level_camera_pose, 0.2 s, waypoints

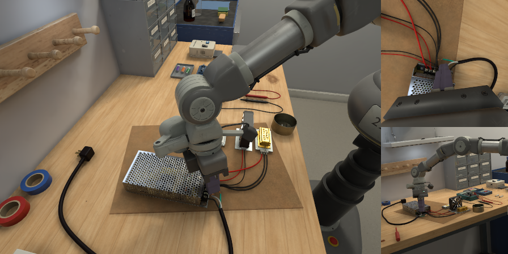R 48 422 247, 17 97 -16, 28 -21 -94, 0. Camera 1360, -1 69 73, 100 1 0
R512605312517597484528479406000

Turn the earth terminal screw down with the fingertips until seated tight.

R512606311511597479500479402000
